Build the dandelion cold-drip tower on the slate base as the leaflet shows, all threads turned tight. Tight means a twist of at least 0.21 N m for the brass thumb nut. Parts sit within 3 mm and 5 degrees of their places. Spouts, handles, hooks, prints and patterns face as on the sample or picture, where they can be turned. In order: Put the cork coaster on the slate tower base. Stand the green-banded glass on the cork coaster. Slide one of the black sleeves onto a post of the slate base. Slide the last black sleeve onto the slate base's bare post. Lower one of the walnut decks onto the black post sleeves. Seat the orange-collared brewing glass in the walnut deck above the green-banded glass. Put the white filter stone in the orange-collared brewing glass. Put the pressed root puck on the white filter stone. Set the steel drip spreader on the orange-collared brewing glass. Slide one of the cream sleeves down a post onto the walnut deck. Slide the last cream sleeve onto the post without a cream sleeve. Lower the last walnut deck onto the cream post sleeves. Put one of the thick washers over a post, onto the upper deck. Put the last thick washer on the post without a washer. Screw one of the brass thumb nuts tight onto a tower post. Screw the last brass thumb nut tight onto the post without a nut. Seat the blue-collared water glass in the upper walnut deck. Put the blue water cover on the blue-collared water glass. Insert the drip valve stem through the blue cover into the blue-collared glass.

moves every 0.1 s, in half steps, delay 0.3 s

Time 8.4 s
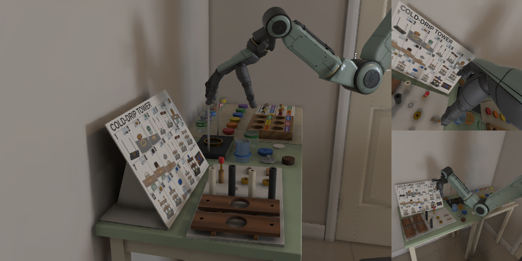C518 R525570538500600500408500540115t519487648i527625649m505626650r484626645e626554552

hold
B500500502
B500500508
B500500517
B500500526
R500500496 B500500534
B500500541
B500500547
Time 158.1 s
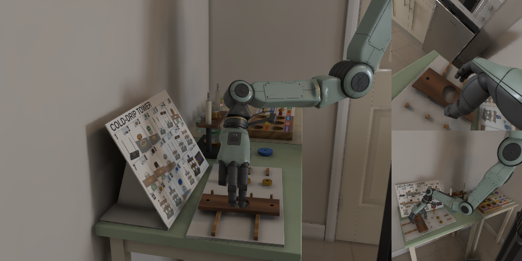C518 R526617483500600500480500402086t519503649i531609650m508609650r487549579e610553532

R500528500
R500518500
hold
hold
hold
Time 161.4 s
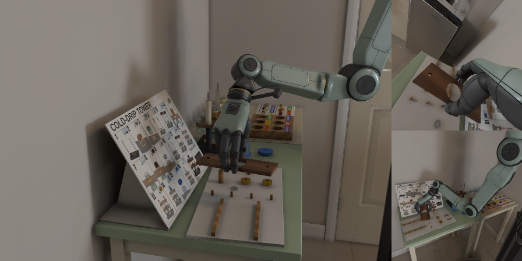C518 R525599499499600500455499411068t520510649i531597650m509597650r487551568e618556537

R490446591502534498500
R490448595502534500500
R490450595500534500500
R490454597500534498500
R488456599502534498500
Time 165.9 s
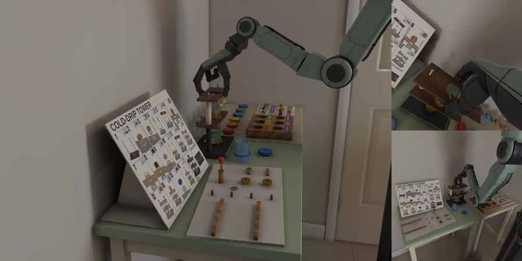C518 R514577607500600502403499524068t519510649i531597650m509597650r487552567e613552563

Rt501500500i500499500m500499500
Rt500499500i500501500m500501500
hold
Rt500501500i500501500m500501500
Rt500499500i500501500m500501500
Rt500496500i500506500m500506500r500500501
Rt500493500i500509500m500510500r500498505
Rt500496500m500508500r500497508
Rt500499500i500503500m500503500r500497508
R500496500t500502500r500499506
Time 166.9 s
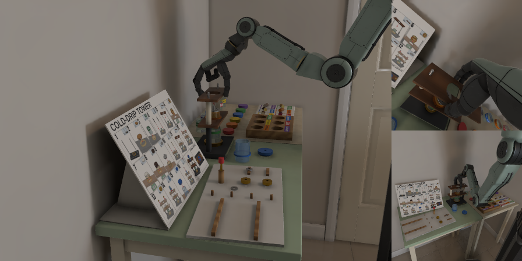C518 R514577607500600502403499524075t520506649i531601650m508601650r487552568e613552563

R500488500t500502500r500500504
R500478500t500502500r500500503
R500474500
R500480500
R500490500
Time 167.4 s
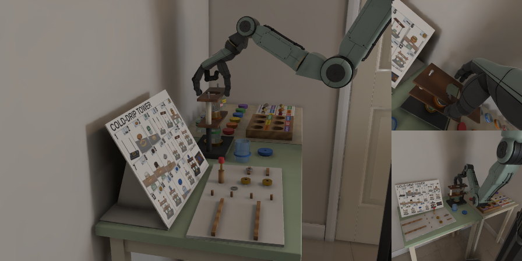C518 R514576607500600502403499524085t519503649i531608650m508608650r487548578e613552563

hold
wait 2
Rt500498500i498503500m499494498
Rt500493501i495509501m498473489
Rt500487500i493514500m498451464
Rt500486498i493513498m500455448
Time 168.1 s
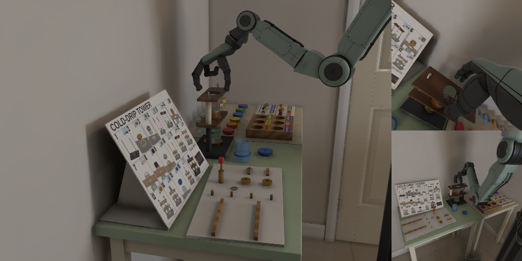C518 R514572607500600502403499524084t520504649i531608650m508608650r487548580e611551564

Rt500490498i493507498m501475454
Ri497503499m501493481
Ri498503499m501498492
Rm500500496
R500496496500498500500t500502501i499498501
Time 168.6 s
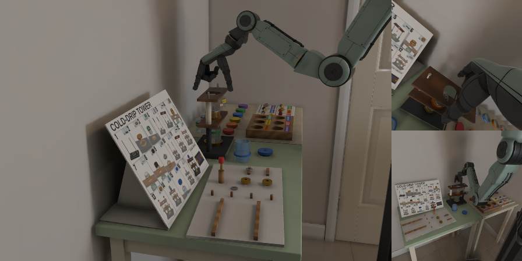C518 R514572607500600502403499524080t519489648i522622650m507554598r487548580e611551564

R503482484500490500500t500505501i499494501
R505470470500480500500t500508501i499491501
R506478452500472500500t500510501i500491500
R507490436500466500500t500510501i500494499
R509502430498464500500
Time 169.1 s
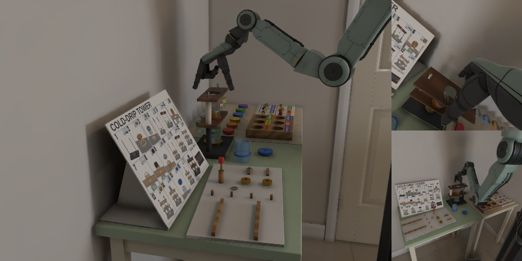C518 R514570606500600502402499521079t519488648i520621650m508553589r487548580e611551564

R509510432498464500500t500505499i500496499
R509516432498464498500t500503498i500493500
R509516432498466498500t500506499i500491495
R509520432498466500500t500508499i500490490
R509524432498464500500t500509496i501490485
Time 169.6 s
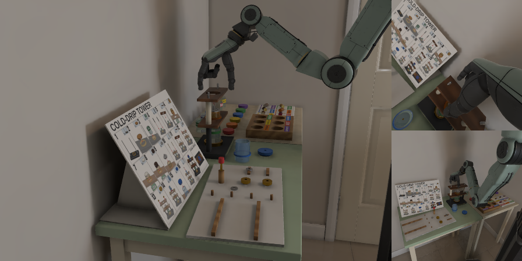C518 R516568589499600502401499490060t519502650i519608650m508553589r487548580e613552561

R509524434498464500500t500510488i502491485
R507524434498466500500t502511482i502491490
R509528434498466500500t502508484i502491496
R509532436498464500500t502508491i501497499
R507532436500464500500t501509497i501496500
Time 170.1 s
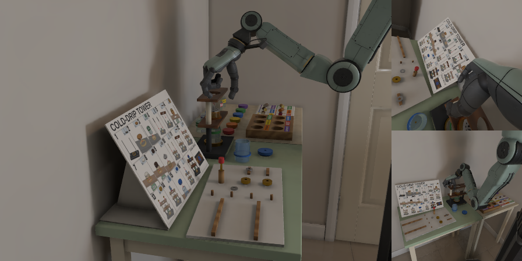C518 R518574570498600501410499457038t520515644i521591635m508553589r487548580e615554556

R507532436500466500500t499500501i500498499
R507536436498466498500t500503501i501493498m500500498r500501498
R507536438498466498500t500497499i500499500m500500501r500500501
R507538440498466500500t501502499m500500501r500500501
R509540440498464500500t500504499
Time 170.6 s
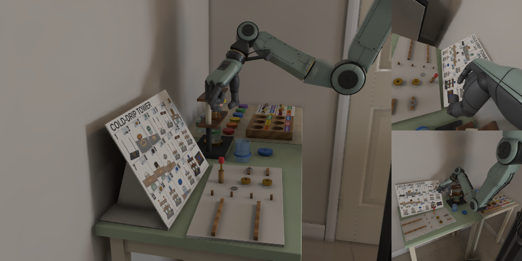C518 R521582552498600501429499430021t522528629i523583630m508553589r487548580e616555552

R507544440498464500500t501506499i501495499m500500498r500500498
R507548442498466500500t500501500i500500501m501500500r500500499
R508550444500466500500t500501500i499500500
R506554446500466500500i499503501m500500501r500500501
R506560448498466500500
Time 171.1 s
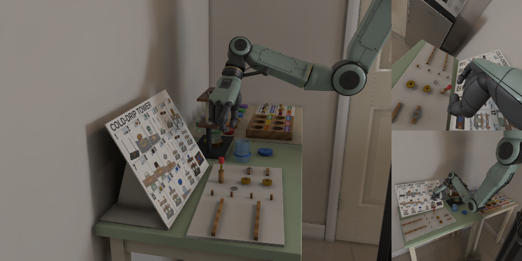C518 R523593535499600499457499410017t522530629i523581630m508553589r487548580e614554548

R506564452498466500500i500501500
R506570460498466500500
R505574468500468500500
R503564480500474500500
R502548490498482502500
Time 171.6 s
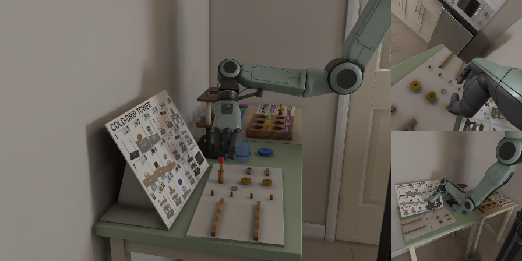C518 R525610520500600499489499401017t522531629i523582631m508553589r487548580e608552545

R502526496498490502500
R500506500
hold
hold
R498516500
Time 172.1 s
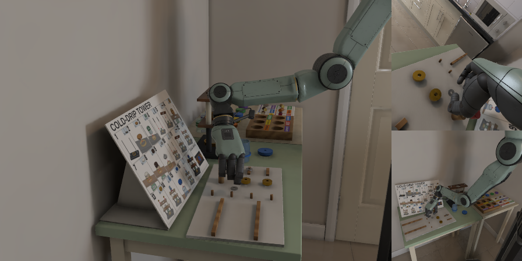C518 R525625515500600498510498401017t522531629i523582630m508553589r487548580e600548543

R498532502502502500500
R498534502
R500528500500500500500
R500516500
hold
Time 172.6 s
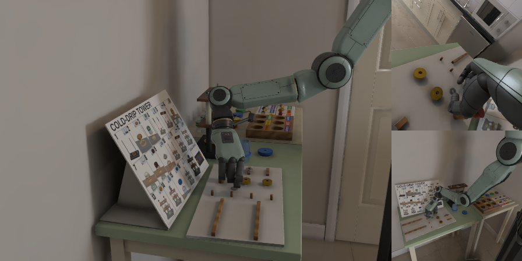C518 R525628515500600498510498400017t522531629i523582630m508553589r487548580e599548543

hold
Rt500501500i500499500
Rt500505500i501496500
hold
Ri500496500
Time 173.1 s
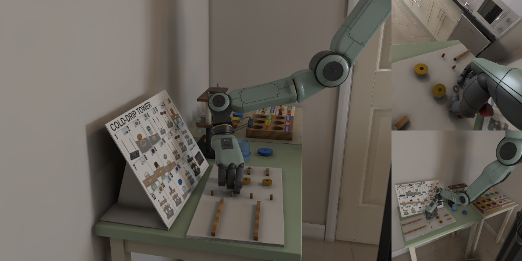C518 R525632515500600498510498400017t522531628i523582630m508553589r487548580e598547543

Ri500496501
Ri500496501
Rt500502500i501496500
Rt500503500i501495500
Rt500503500i500496500
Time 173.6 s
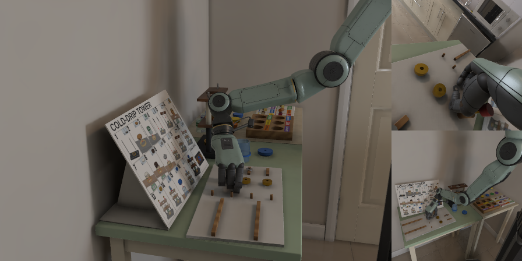C518 R525632515500600498510498400009t522536628i524576630m508552589r487548580e598547543

Rt500503500i500496501
Rt500500499i500499499
Rt500502498i500497498m500500496r500500497
Rr500500496
Rt500504499i500496499m500500496
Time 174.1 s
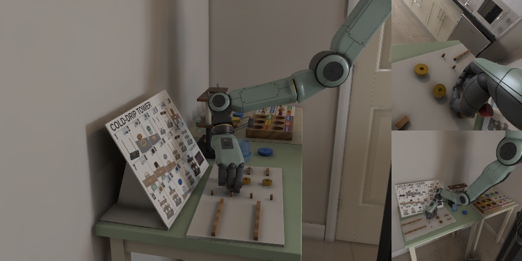C518 R525632515500600498510498400005t522538629i524572631m508552589r487548580e598547543

Rm500500496r500500497
Rm500500496r500500497
Rm500500496r500500497
Ri501496499m500500496r500501497
hold
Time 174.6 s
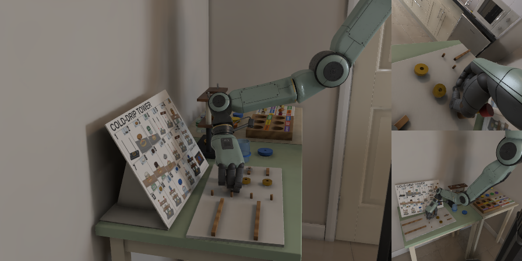C518 R525632515500600498510498400005t522538629i524572630m508553583r487548575e598547543

Rm500501497r500501497
hold
hold
R500496500r500501499
R500486502
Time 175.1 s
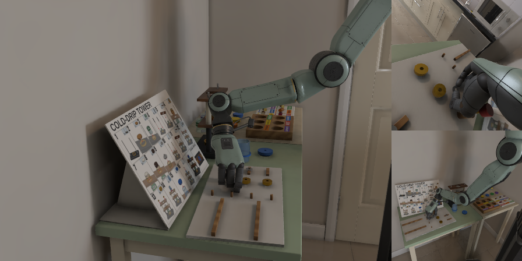C518 R525632515500600498510498400006t522538629i524571630m508553578r487550570e598547543

R502470504500504500500
R504456508500508500500
R509444520500514500500
R515436533500520500500
R520432549500524500500
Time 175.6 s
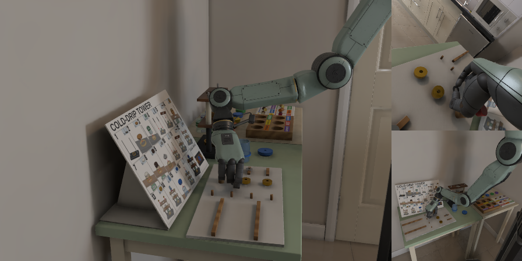C518 R525627516500600498508498400006t522538629i524571631m508554577r487551569e600548543

R525432565500526498500
R527434575500528498500
R526440583500530498500
R524446587500532498500
R520450589500532498500
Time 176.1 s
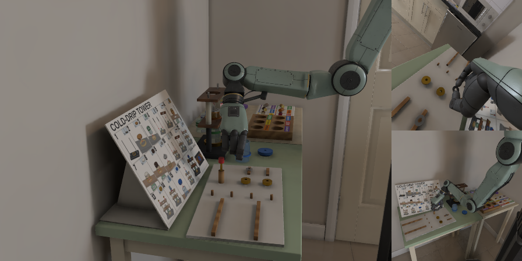C518 R530609528499600498487498401006t522538629i524571631m508554577r487551569e613554546

R518452593502530498500
R512454596502530500500
R508456596502532500500
R504458598500532498500
R498460600500532498500
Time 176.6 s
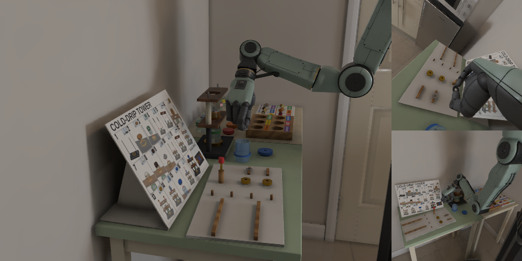C518 R536595553499600498458498409006t522538629i524571631m508554577r487551569e622557552

R492462598502532500500
R488464599502532500500
R484466599502532500500
R480468597502532498500
R474470597502532498500
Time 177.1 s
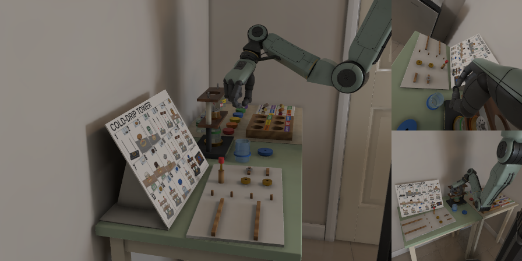C518 R536583580498600498433498426006t522538629i524571631m508554577r487551569e621555560

R468472597502532500500
R464474596502532502500
R462476592502532502500t501504498m500500499r500501499
R458478588502530500500
R461484576502526500500
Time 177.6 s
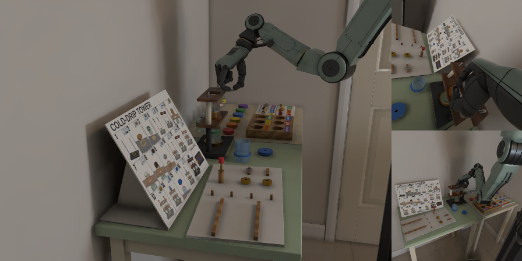C518 R529575607499600499413498450006t522538629i524571631m508554577r487551569e614550572

R468492557502520502500i500496498
R479498533502512502500
R490500510
R498500500
Rt500502499i500498498m500500502r500499502
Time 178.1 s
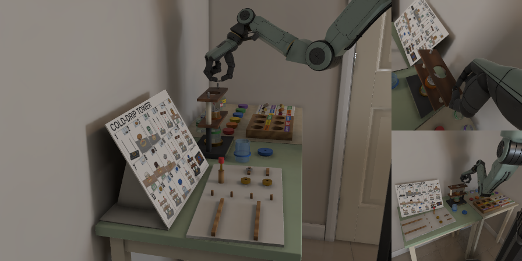C518 R520571627499600499404498472006t523538629i524571631m508554577r487552568e607541584

Rm500499503r500499503
R498502500498502500500m500499504r500499503
R498506500496502500500r500499503
R500510500496500500500
R500512498
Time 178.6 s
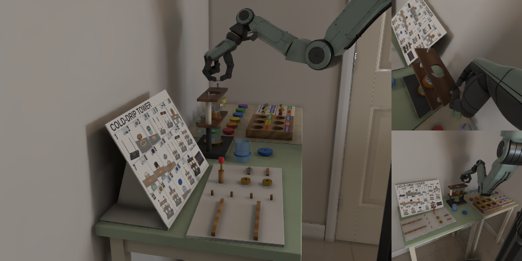C518 R519571628498600499404498473006t522537629i524571630m508553579r487551570e606541584

R500510498
hold
hold
R500502500502500498500
R498510500506500494500
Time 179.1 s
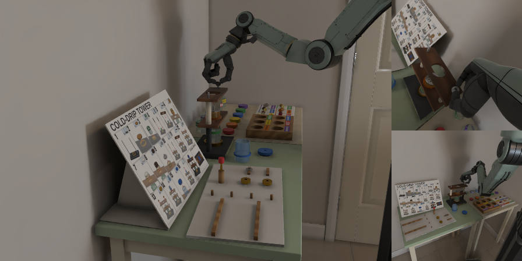C518 R519574628498600497404498473006t522537629i524571630m508553581r487550573e606541584

R498520498507500488500m500500501
R498522498506500490500
R500516500
R500508500502500500500
hold
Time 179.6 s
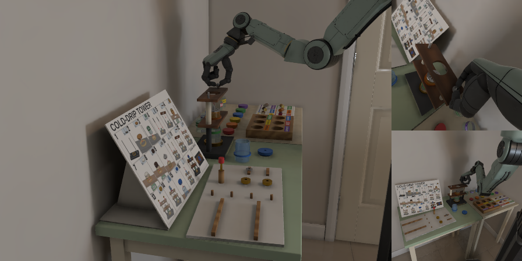C518 R519577628504600501404505473005t522538629i524571630m508553581r487550573e605540584

hold
Ri500499500
Rt500501500
Rt500499500i500501500
hold
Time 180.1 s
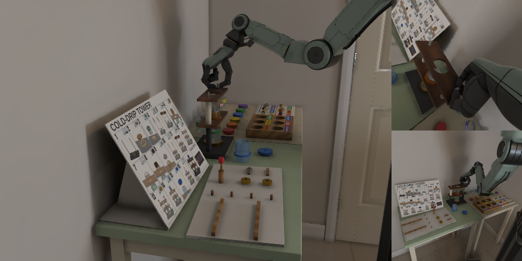C518 R519578628505600502404505473005t522538629i524571630m508553582r487550573e605540583

Rt500498500i500502500
hold
Rt500496500i499503500
Rt500494500i499509500m500500502r500499502
Rt500496500i498510500m500500505r500499504
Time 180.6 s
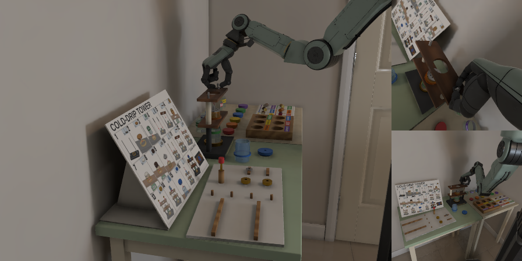C518 R519578628505600502404505473007t522536629i524572630m508553582r487550573e605540583

Ri499508501m500500506r500499505
R500496500i499505501m500500505r500500504
R500478500m500500503r500500503
R506462496i500500501
R529466475500502502500i500498500m500500501
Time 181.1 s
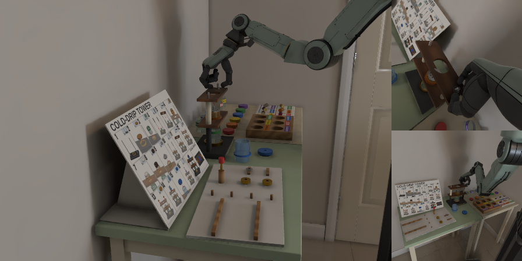C518 R519578628505600502404505473017t522531629i523582630m508552587r487549577e605540583

R554484450498504502500i500497500
R567506431498506500500
R569522423500506500500i500499500
R563534419500506502500
R554538416498506500500
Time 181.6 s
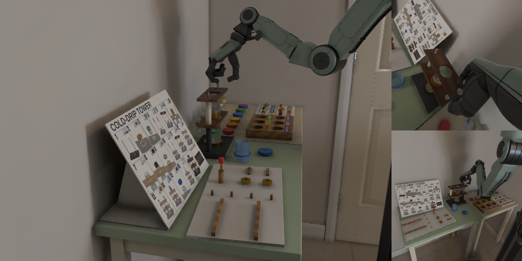C518 R526572621504600502403504476017t522531629i523582631m508552589r487549579e609545579

R546542412498506500500
R540544410498504502500
R532546411498504502500
R522548409498506500500
R514552409498506500500
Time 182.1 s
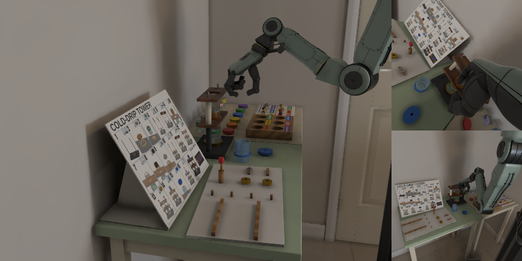C518 R542581597502600502402502481017t522531629i523582631m508552589r487549579e628557559

R506554410498506502500
R498556412498506504500
R494558412500506504500
R488564416500504502500
R483568421498504502500
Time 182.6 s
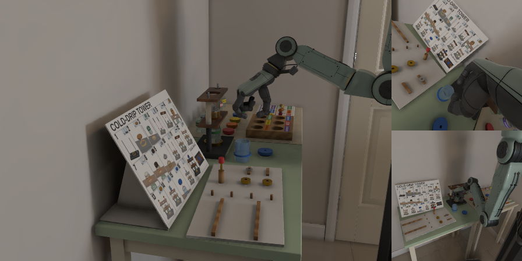C518 R546595572501600501401501487017t522531629i523582631m508552589r487549579e646561543

R481574429498506504500
R481576441
R488568462498502502500
R493552480498502502500
R496528492500502502500
